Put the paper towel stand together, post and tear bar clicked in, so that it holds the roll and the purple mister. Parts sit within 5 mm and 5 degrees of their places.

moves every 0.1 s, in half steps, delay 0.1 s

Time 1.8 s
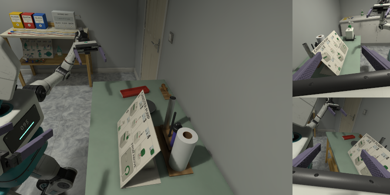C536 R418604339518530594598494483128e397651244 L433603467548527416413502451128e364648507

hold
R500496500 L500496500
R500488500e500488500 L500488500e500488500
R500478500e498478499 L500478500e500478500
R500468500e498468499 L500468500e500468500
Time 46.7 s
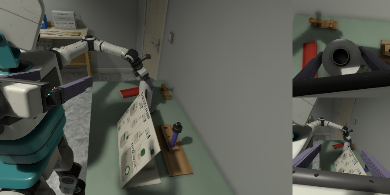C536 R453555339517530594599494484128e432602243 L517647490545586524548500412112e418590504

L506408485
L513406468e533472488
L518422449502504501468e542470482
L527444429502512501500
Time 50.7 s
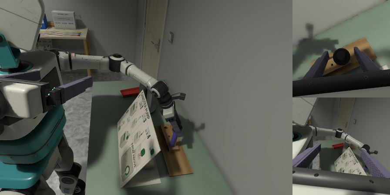C536 R453555339517530594599494484128e432602243 L559657398551586494489500401080e468595453

L502504501
hold
L500500500500500500465
hold
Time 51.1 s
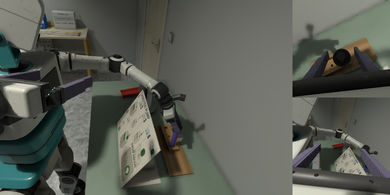C536 R453555339517530594599494484128e432602243 L559658399552585494489500401080e468596452

hold
hold
hold
hold
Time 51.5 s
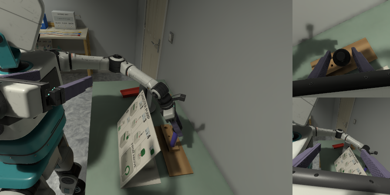C536 R453555339517530594599494484128e432602243 L559658398552585494489500401055e468596452

hold
hold
L500498500500500500495
L500484500
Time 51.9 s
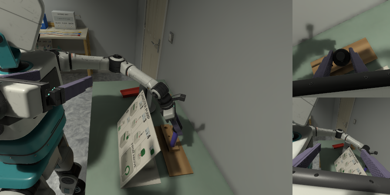C536 R453555339517530594599494484128e432602243 L559658398552585494489500401049e468596452

L500466500
L497438501
L493414508500498500500
L482406523500494500500
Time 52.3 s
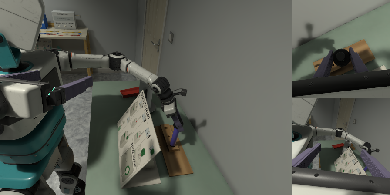C536 R453555339517530594599494484128e432602243 L559648399552585494489500401049e468592453

L470412537500492500500
L461418549500490500500e478454549
L455422553500488500500
L454424555499488502500
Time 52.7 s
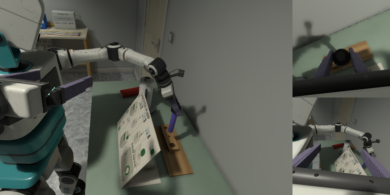C536 R453555339517530594599494484128e432602243 L552629407552585498495500400049e465583461

L454426555499488502500
L454424555502488501500
L454424555502488501500
L454424555499488502500
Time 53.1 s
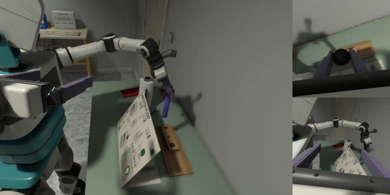C536 R453555339517530594599494484128e431602243 L542613419552585502504500400049e459575471

L454424555499488502500
L453424557500488500500
L453424557500488500500
L450432560500488500500
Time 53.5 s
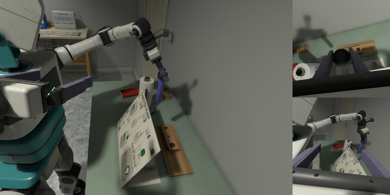C536 R453555339517530594599494484128e431602243 L532597431552585506513500401049e452569478

L448442565502488501500
L448462563502488501500
L453478557500490500500
L466492542499494502500
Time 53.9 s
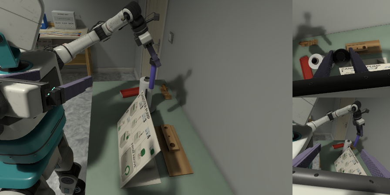C536 R453555339517530594599494484128e431602243 L520586445551585511522500402049e444566485

L479498526
L491498511
hold
hold
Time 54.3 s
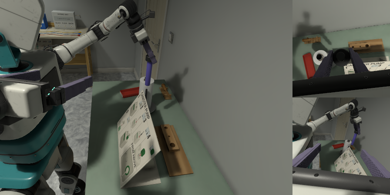C536 R453555339517530594599494484128e431602243 L516585450550586512523500403049e440567489

hold
L500502517
L501502539e478504517
L502504570
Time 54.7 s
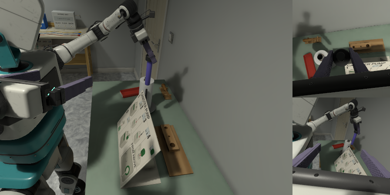C536 R453555339517530594599494484128e431602243 L516585452550586512523500403049e439567490

L503504594
L501506608
L502508611
L503508598
